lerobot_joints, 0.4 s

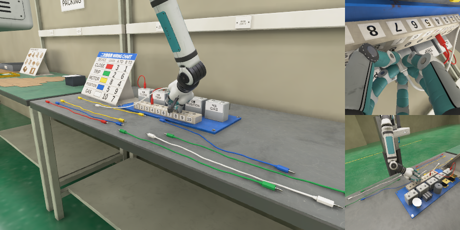R joints 30 76 77 79 55 -146, 684 -124 77, 50 63 -59, 37 46 81, 14, tips 0 -20 144, 11 -3 146, 8 10 145, -7 10 145, -10 -3 146. Torso joints 852. Camera -80 -672 302, 77 57 -29, 59 -80 2
{"j1.pos": 29.6, "j2.pos": 75.8, "j3.pos": 76.8, "j4.pos": 78.6, "j5.pos": 54.6, "j6.pos": -146.1, "grip.pos": 9, "thumb_x.pos": 0.0, "thumb_y.pos": -20.2, "thumb_z.pos": 143.8, "index_x.pos": 11.0, "index_y.pos": -2.9, "index_z.pos": 146.2, "middle_x.pos": 7.8, "middle_y.pos": 9.7, "middle_z.pos": 144.9, "ring_x.pos": -6.9, "ring_y.pos": 9.8, "ring_z.pos": 144.7, "little_x.pos": -10.2, "little_y.pos": -3.1, "little_z.pos": 145.9, "t1.pos": 851.6}

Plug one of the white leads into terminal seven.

{"j1.pos": 29.2, "j2.pos": 75.9, "j3.pos": 76.6, "j4.pos": 77.9, "j5.pos": 53.5, "j6.pos": -145.2, "grip.pos": 9, "thumb_x.pos": 0.0, "thumb_y.pos": -7.2, "thumb_z.pos": 136.8, "index_x.pos": -23.0, "index_y.pos": 9.1, "index_z.pos": 114.2, "middle_x.pos": -15.2, "middle_y.pos": -11.3, "middle_z.pos": 120.9, "ring_x.pos": 15.7, "ring_y.pos": -10.6, "ring_z.pos": 121.7, "little_x.pos": 23.7, "little_y.pos": 6.9, "little_z.pos": 113.9, "t1.pos": 851.3}
